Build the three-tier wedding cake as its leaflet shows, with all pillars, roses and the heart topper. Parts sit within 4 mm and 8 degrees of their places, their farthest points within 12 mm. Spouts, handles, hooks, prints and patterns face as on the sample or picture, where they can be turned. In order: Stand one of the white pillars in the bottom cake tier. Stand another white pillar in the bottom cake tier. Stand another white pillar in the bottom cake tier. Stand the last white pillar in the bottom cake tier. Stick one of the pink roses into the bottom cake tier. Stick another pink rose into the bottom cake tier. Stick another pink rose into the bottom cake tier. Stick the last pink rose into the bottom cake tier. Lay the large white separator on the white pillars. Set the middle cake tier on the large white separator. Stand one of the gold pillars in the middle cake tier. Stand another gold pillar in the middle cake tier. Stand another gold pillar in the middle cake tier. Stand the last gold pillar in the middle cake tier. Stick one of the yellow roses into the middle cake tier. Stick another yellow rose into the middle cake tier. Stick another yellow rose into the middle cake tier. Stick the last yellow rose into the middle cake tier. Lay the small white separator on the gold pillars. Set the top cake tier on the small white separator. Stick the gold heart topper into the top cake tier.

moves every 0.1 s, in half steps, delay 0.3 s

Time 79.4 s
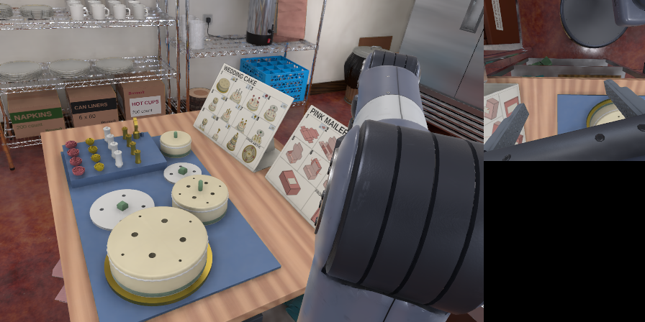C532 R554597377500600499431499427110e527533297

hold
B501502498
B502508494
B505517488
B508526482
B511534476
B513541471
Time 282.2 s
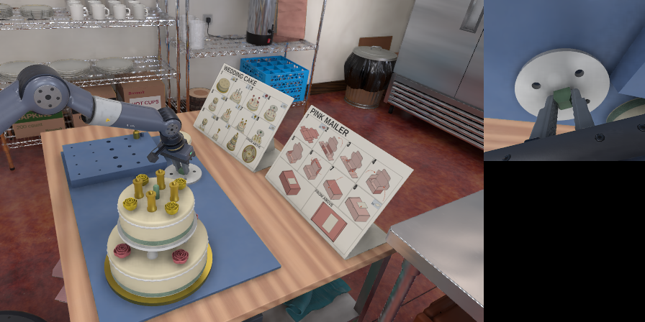C532 R463677512515594530410500544022e391583445

R498396486
R499392479502502499500
R498394468502506499500
R498398459500508500500
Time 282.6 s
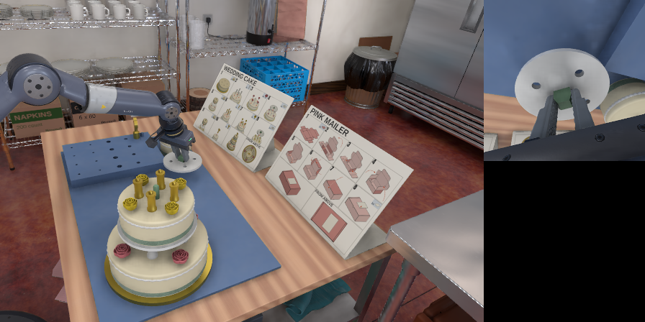C532 R463661511515594530410500545022e388577443

R498404450500510500500
R499410438500510500500
R497420424501510502500
R499432414500510500500
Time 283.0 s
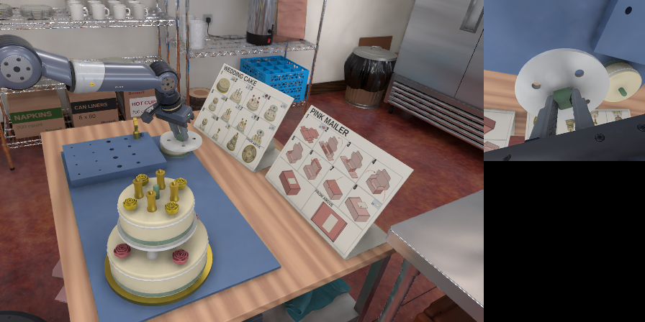C532 R463638504517594530413501549022e383566437

R497444406500512500500
R498454399500512500500
R499464392500512500500
R499470392500510500500
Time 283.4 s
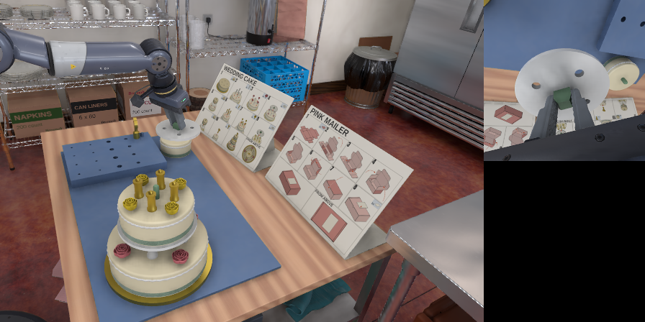C532 R462621488519594528417500556022e377555427

R498472390500510500500
R498472390498512501500
R498472390498512501500
R498472390500510500500
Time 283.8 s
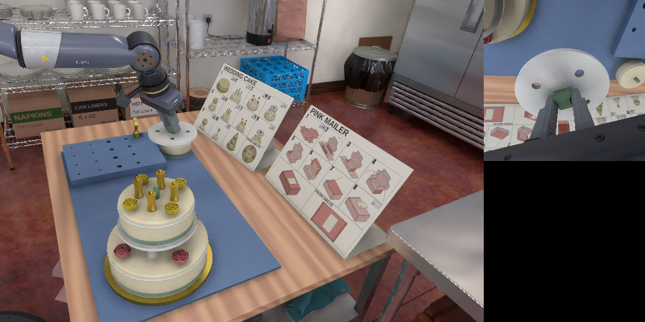C532 R462613466522594527422500563022e370547416

R498476390500510500500
R498482390500512500500
R499490392500510500500
R500500398498506501500
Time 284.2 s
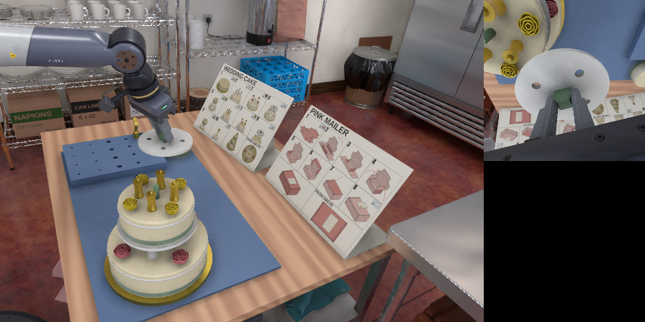C532 R462607443524594525427500569022e364542406

R499518419498504501500
R499532443
R500532467
R498526486
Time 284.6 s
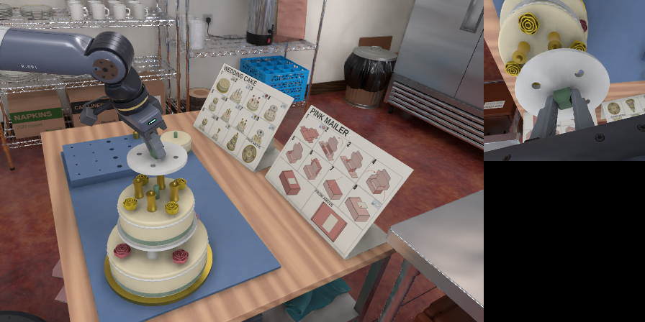C532 R462605421525594523432500573022e361540399

R497514495
hold
R500502496
hold
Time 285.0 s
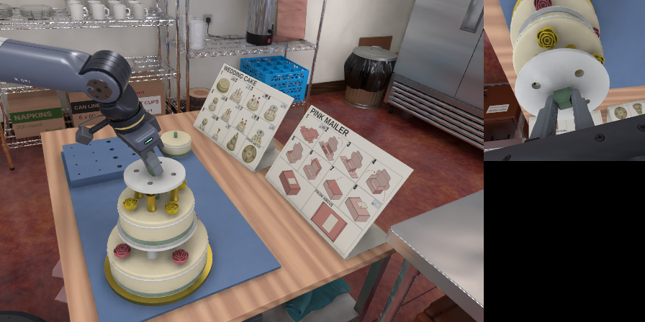C532 R461611415525594523432500574022e362540397

hold
R498500496
R498504496
R499512494
R499518494500502500500
R500522496
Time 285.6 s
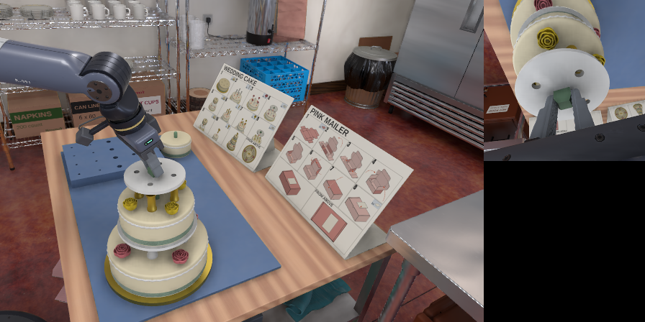C532 R461611415525594523432501574022e362540397

R498526496
R498532496
R498532496
R500534496
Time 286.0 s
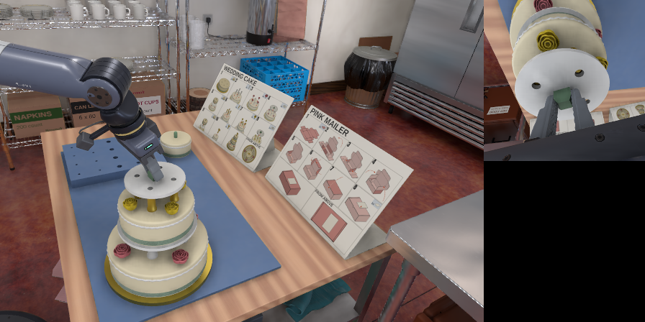C532 R461615415526594522433501574022e362541397

R498526496
R498510496
R498504496
R498502496
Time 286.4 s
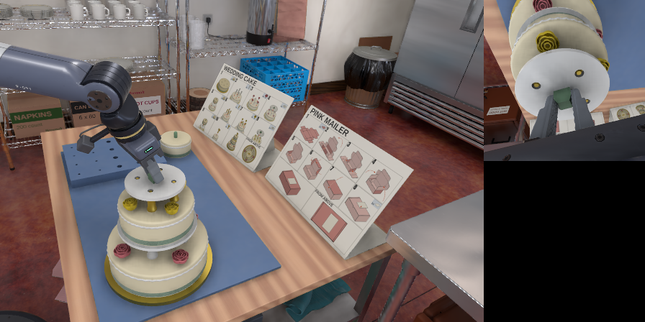C532 R461615415526594523433500574022e363541397

hold
hold
R498502496500500500516
hold
hold
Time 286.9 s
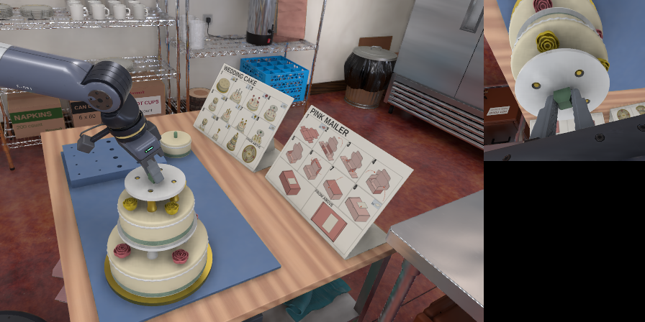C532 R461615415526594522433501574022e362541397

hold
hold
hold
R500492496
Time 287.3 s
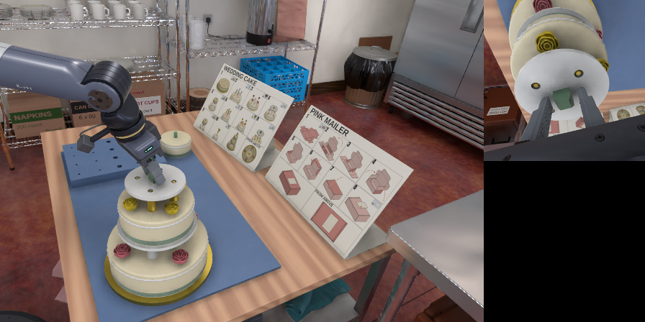C532 R461615415526594522433501574038e362541397

R500474496
R497460504
R494456516
R493468541502498499493
R493492572504498498500
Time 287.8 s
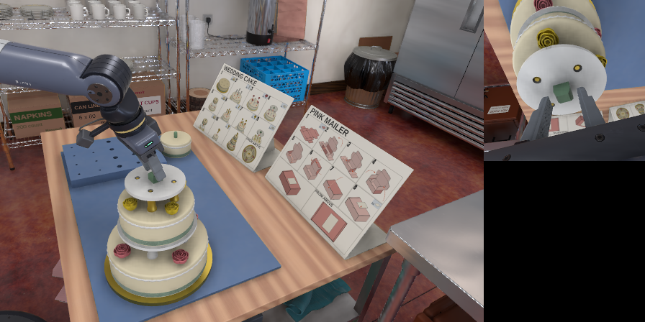C532 R461612415526594522433501574038e362540397

R491514593505498497500
R489530603505498497500
R489536603506496495500
R489538603508496494500
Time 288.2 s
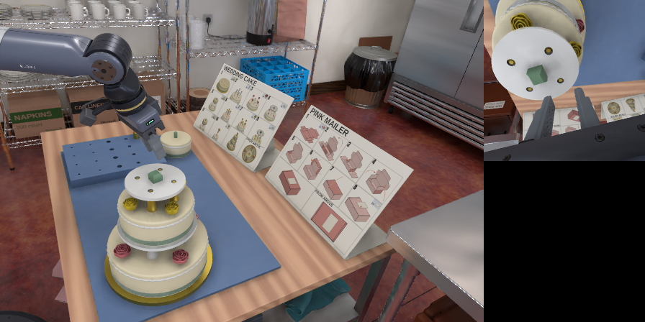C532 R460607428526594524433500574031e360540400

R489540603508496494500
R489540603508496494500
R489540601508494494500
R490538600508494494500
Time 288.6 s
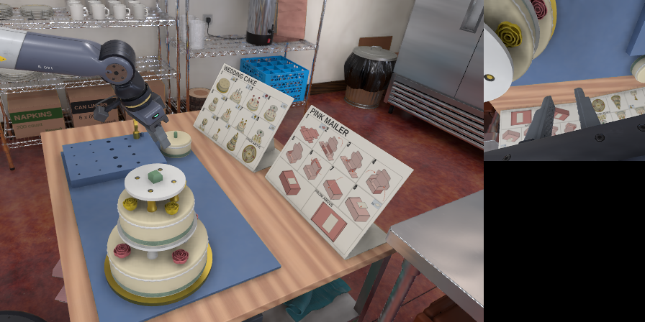C532 R459614451529591528431500572031e360540406

R489540603508496494500
R489540601508496494500
R489538601507496492500
R489538603507496492500
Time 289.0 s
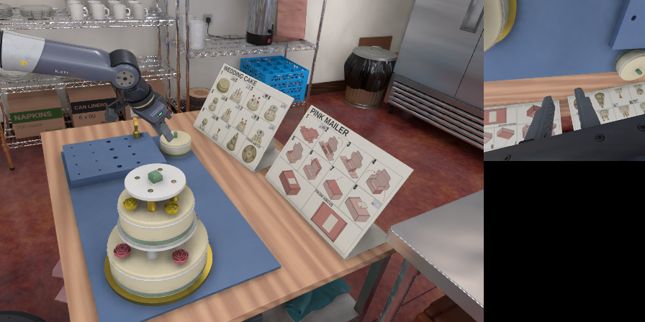C532 R457623474532588534428499570031e363543414

R489538603508496494500
R490538600508496494500
R489538601508496494500
R489538601508494494500
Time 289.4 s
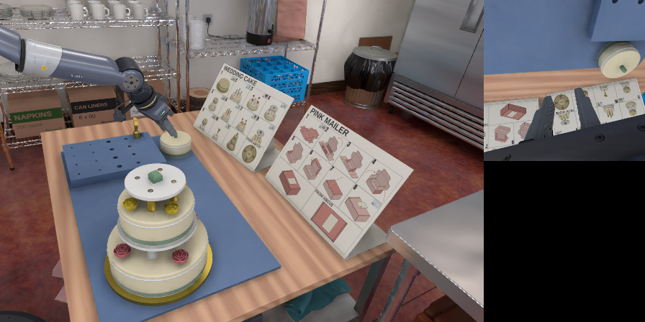C532 R455631498536585539426500568031e367547425

R489538601508494494500
R489540601508496494500
R488540599508496494500
R490538594506496495500
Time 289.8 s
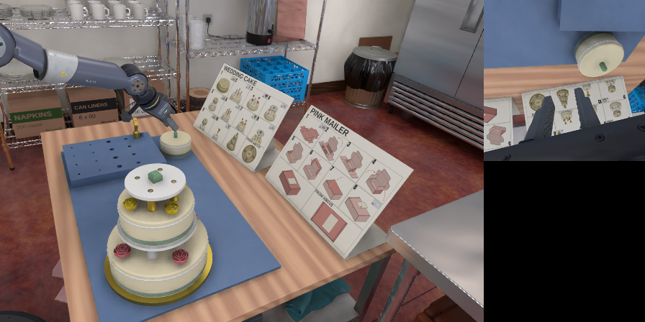C532 R453640521538581544424500565031e370556437

R490538580505498496500
R491540560
R494536538
R495530518
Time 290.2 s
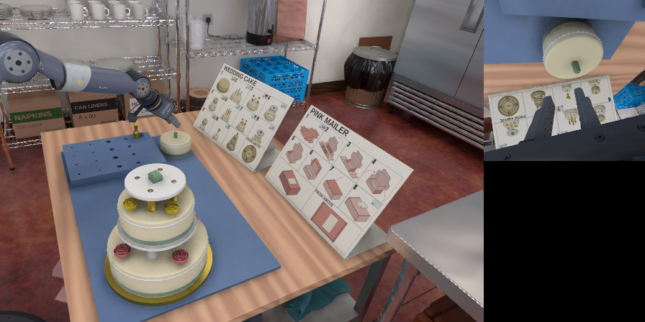C532 R451648543540578549422500563031e373568450

R495518504
hold
hold
R499500494
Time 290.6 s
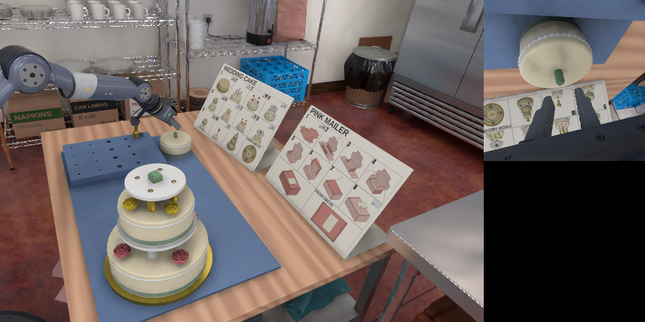C532 R450656552541577549423500563031e374577457

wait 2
R502510495
R504522494
R502532495
R497532495
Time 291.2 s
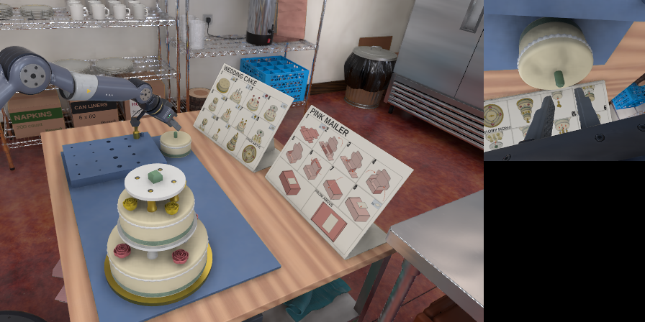C532 R450656552541577549423500563031e375577457

R496528495
R497518495
hold
hold
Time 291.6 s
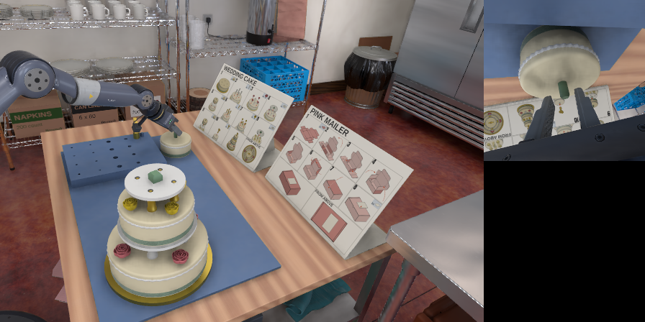C532 R451662552541577549423500563031e376580459

R496500497500500500469
hold
R497500495
hold
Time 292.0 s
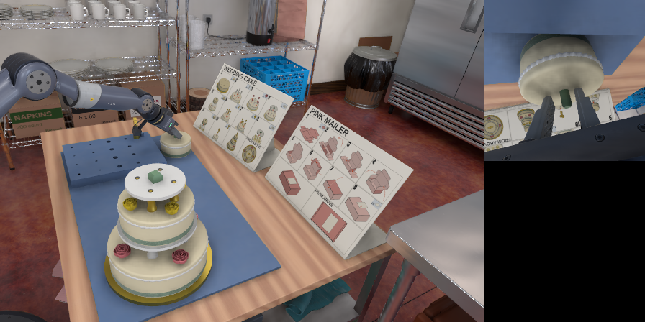C532 R451664551541577549423500563031e376581459

hold
hold
hold
hold
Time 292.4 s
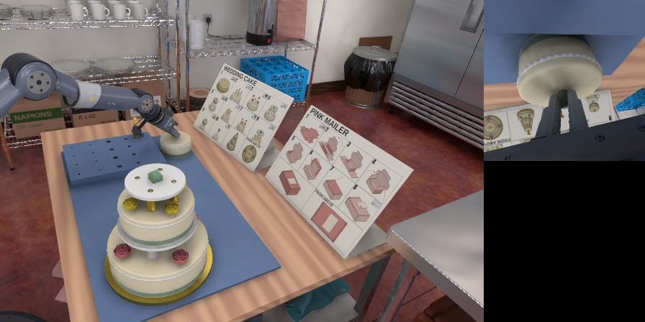C532 R451664552541577549423501563012e376582459

hold
R498480496
R498458496
R497426495
R497404493
R497392493
R496390491
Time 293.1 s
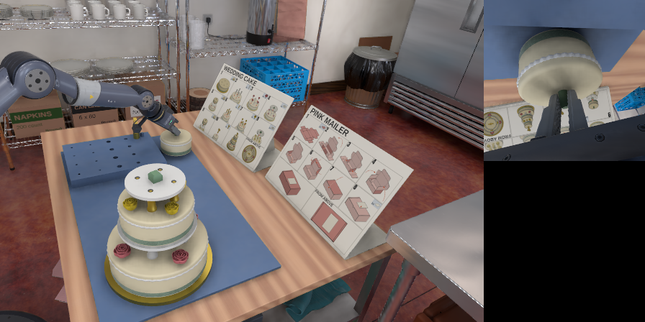C532 R451661552541577549423500563012e376580458

R495390485
R497390479
R495392471
R493396463498500501500
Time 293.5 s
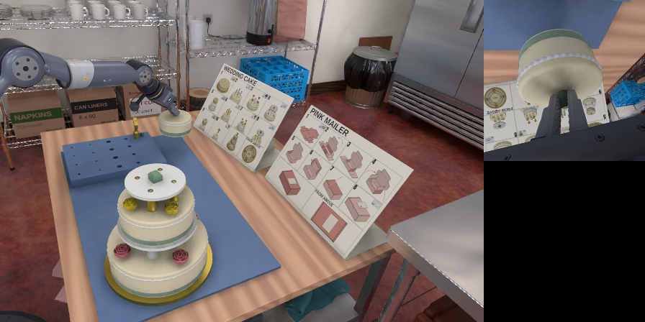C532 R451639551541577549423500563012e372571454

R492400451496500500500
R492410437491500500500
R492424419486502502500
R490442405481504502500
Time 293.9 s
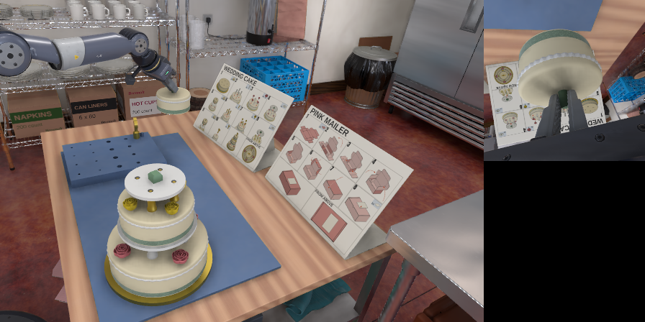C532 R450615546540578548423501563012e369563449

R488466392474504501500
R487490386469506504500
R489506390464506504500
R491514398462506505500
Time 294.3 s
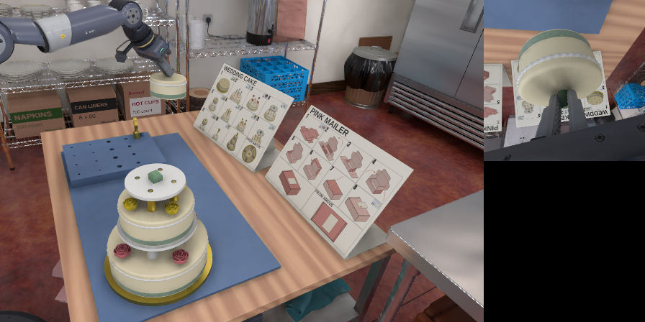C532 R449598530540583540423506564012e365554440

R492518409462508505500
R491520418462508505500
R490520425462506505500
R490524429461506506500
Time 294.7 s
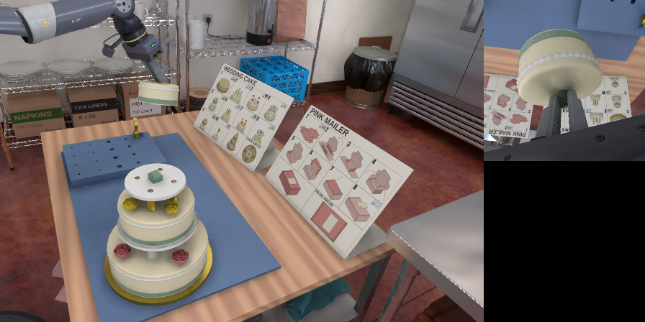C532 R446597508538591516426520564012e362549434

R491526435460506504500
R492528442461506503500
R492528446462506505500
R494528450462506505500
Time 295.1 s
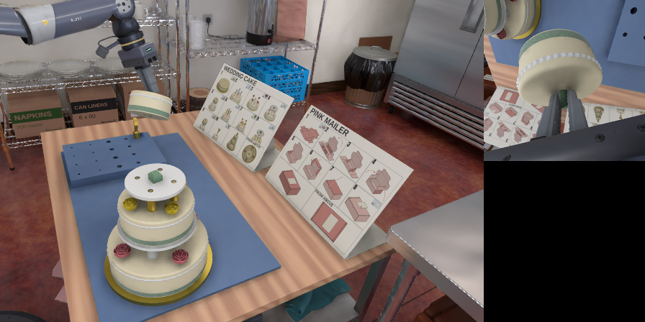C532 R445601492535593488428535560012e362549434

R495530453462506505500
R493530457462506505500
R493530461462506505500
R493530463462506505500
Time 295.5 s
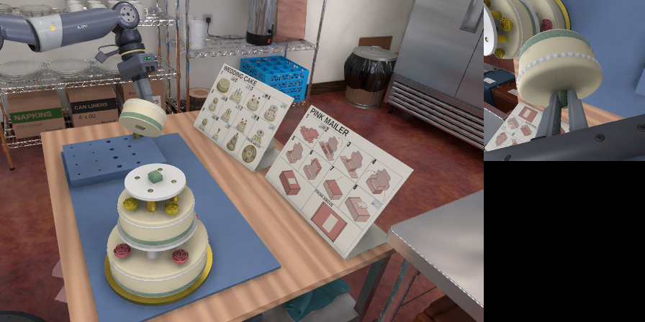C532 R443606481531587461429548551012e364553438

R493536463462506505500
R494544465464506504500
R495562467470506503500
R495578471477504502500
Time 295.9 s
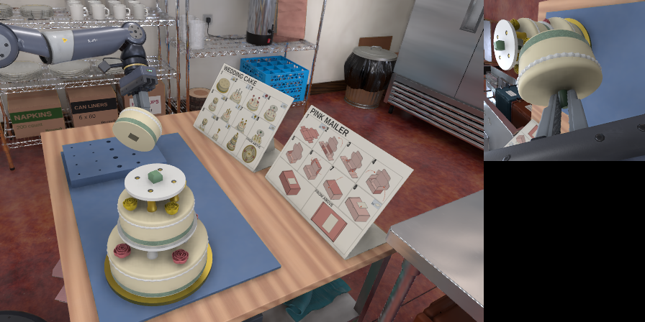C532 R442612473525573436429558539012e368559444

R496576478487502502500
R498564486
R498546492
R497530495
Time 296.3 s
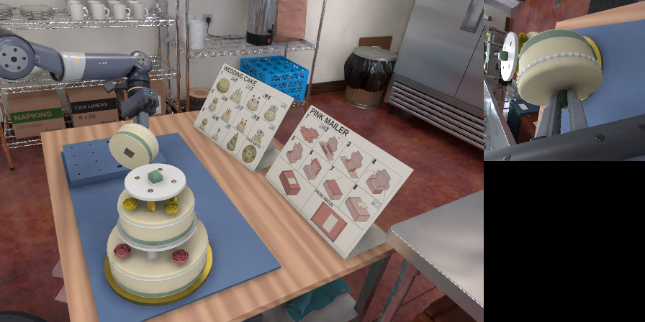C532 R442625467520557421429564528012e373566449

R498514496
hold
hold
R497500495
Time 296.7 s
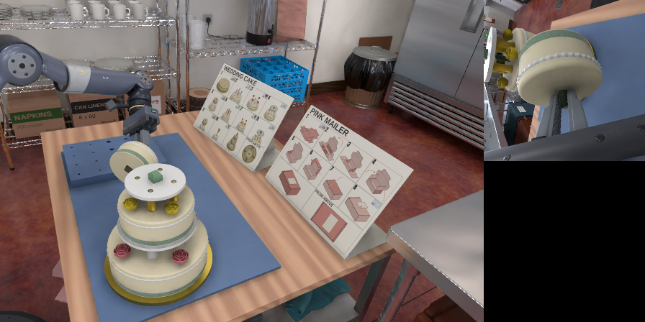C532 R441636466520556420429564527012e374569451

R497496495
R497480495497500499500
R499460494
R500434491502502499500
R501414484506504499500
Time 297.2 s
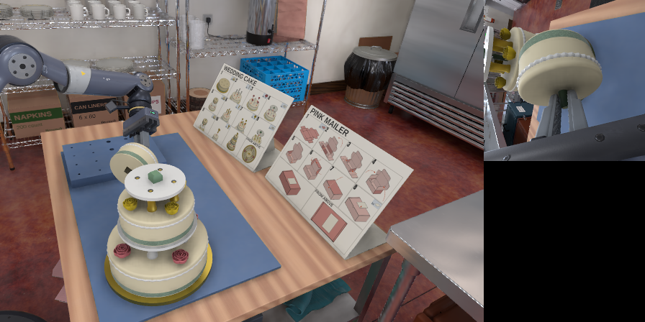C532 R441637466520557420428564528012e374569451

R500420482515512499500
R499436480524520499500
R500452482528522498500
R499460480527522496500
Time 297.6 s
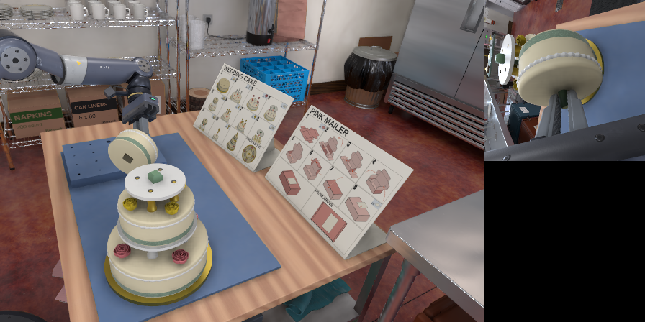C532 R442623465519558421429564530012e373565447

R501464479528522493500
R503466479527522491500
R505464478526524490500
R505466478525524488500
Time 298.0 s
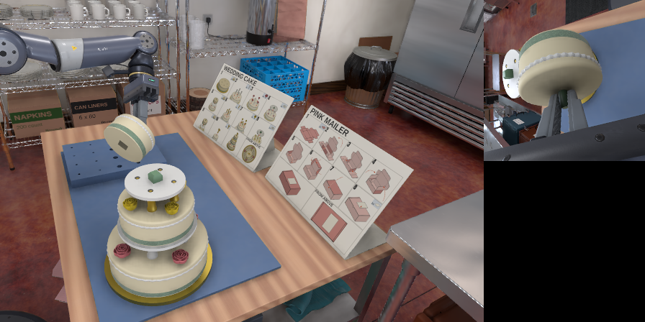C532 R442612462508573432437557553012e373560440

R508468474524524486500
R508470470524522486500
R509472467525522483500
R510474466524524482500
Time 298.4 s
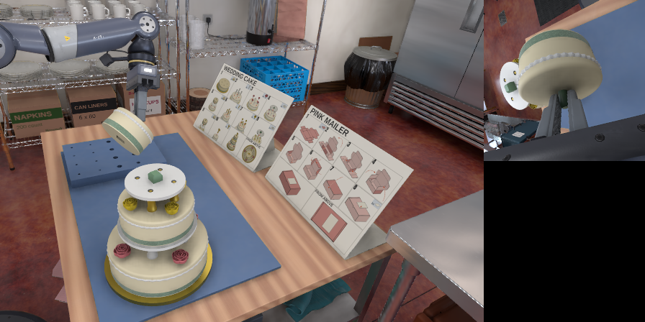C532 R443604458503585447453548574012e372555433

R512476465522524481500
R516478464519524480500
R515478462518522478500
R514480460517522476500
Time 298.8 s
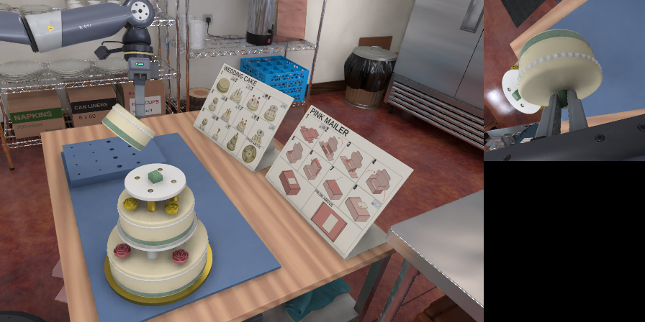C532 R446598453507593463473538589012e368548424

R515482457515524475500
R517484456513524476500
R517486456512522474500
R516486455511522472500
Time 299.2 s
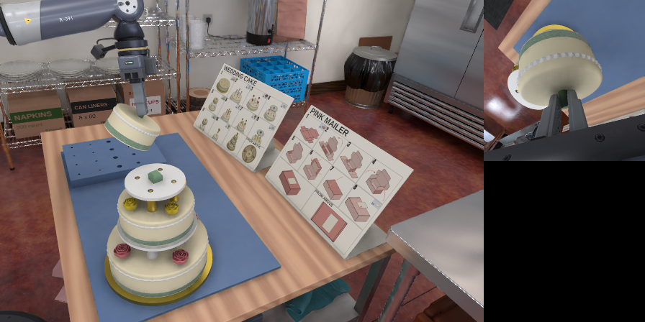C532 R449593445518595474495527596012e362543416

R516486455509524473500
R518486454508524472500
R519488451506524471500
R518490449504522471500
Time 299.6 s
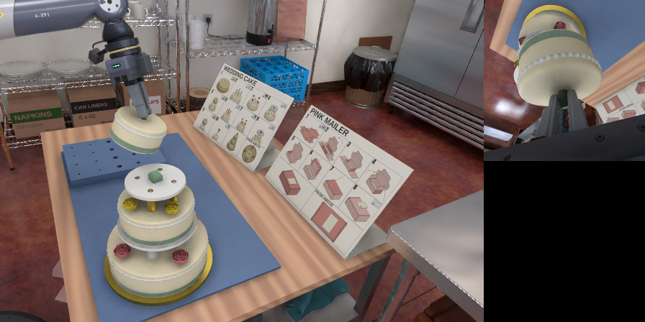C532 R453590437532592479517517597012e355538410

R519494447502522472500
R518498445501520475500
R518514445498514483500
R516528450499508489500
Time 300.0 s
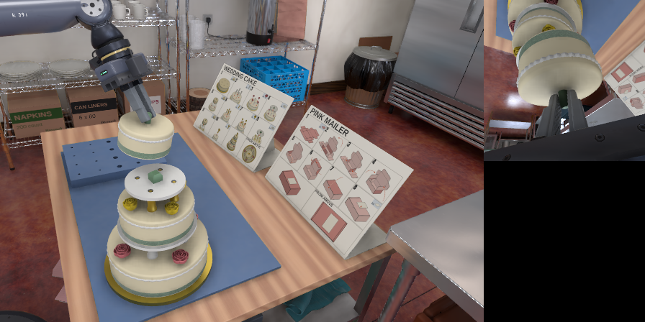C532 R457587427548584475537506593012e348536406

R509532467500504496500
R501524484
R497514495
hold
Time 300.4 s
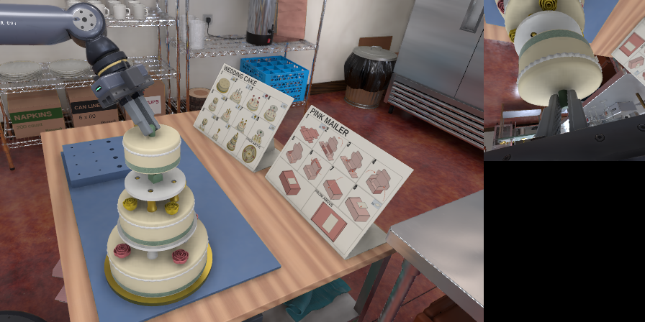C532 R461590416556577469547500588012e346535404

R498500496
hold
hold
hold
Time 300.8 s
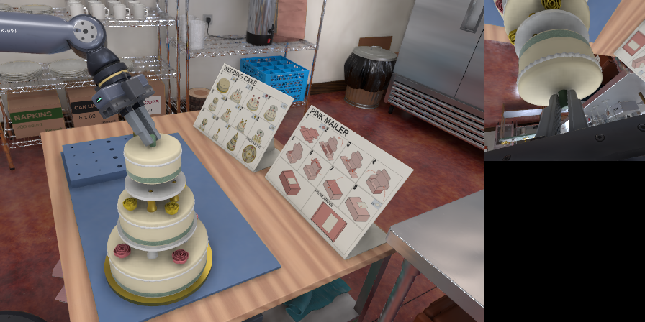C532 R462593415556577469548500588012e347535404

R501508493
R501514493500502500500
R501520493
R500522496
R500526496
R498526496
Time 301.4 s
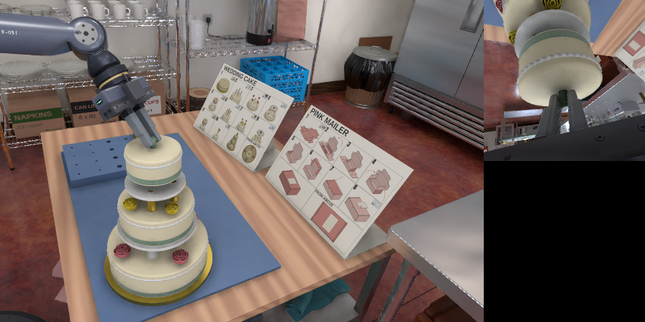C532 R462595414556577469548500588012e347535404

R498522496
R498514496
R500506496
R500502496
